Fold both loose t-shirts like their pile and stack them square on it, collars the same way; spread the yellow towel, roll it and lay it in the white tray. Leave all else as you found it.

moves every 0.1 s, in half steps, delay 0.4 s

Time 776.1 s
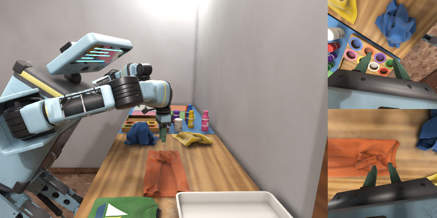C513 R502600499500600500478500597031e472531430 L475573573500600500407500464060e418537623

R501530508
R499532508
R499534506
R499534504
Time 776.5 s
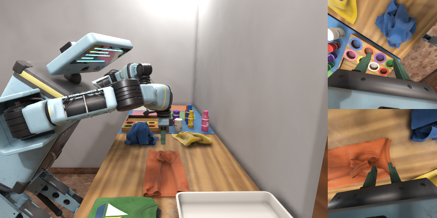C513 R503605505500600500497500600031e472534435 L475573573500600500407500464060e418537623

R502522500
hold
R500500500
hold
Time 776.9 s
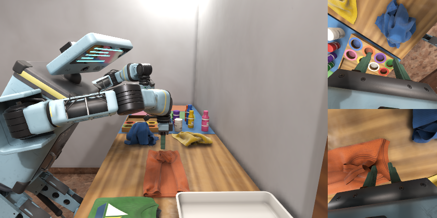C513 R502612506499600500497500600031e473538437 L475573573500600500407500464060e418537623

hold
hold
hold
hold
hold
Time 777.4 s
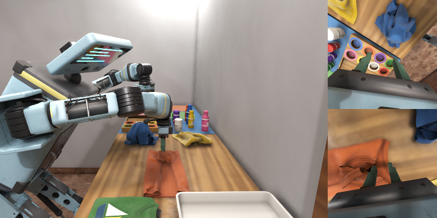C513 R503615506500600500497500600031e473540437 L475573573500600500407500464060e418537623

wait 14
R500506500
R500510500
R500512500
R500512500
R500514500
R500512500
R500508500
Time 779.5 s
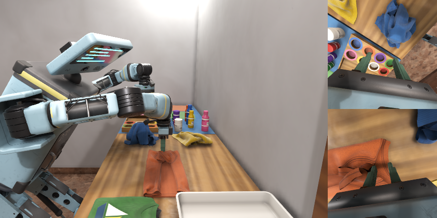C513 R503616506500600500497500600031e473541438 L475573573500600500407500464060e418537623

hold
hold
hold
R500504498500500500496
